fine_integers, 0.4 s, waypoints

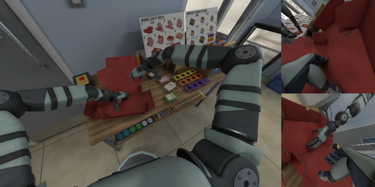R 567 -127 944, 40 1 -92, 0 100 0, 32, tips 12 17 104, 17 62 105, 3 62 105, -10 62 102. L 504 -6 811, 3 -1 -100, -58 82 -3, 81, tips 11 13 102, 18 -88 104, 3 -93 104, -10 -90 102. Base. Camera 123 -23 1368, 59 -17 -79, -28 -96 0
56727,-12737,94422,-14,27289,70,3214,1219,1700,10446,1741,6182,10499,298,6166,10527,-1020,6218,10240,50376,-555,81145,-9437,29723,-324,8060,1073,1256,10205,1755,-8836,10384,293,-9274,10382,-1042,-8978,10234,0,0,0

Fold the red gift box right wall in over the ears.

54697,-14928,91525,1633,27250,-245,3211,1205,1725,10444,1789,6210,10538,297,6174,10532,-1023,6202,10238,49806,222,79512,-9466,29885,193,7296,1059,208,10423,1756,-8936,10384,302,-6631,10699,-1035,-8904,10231,-11,0,3
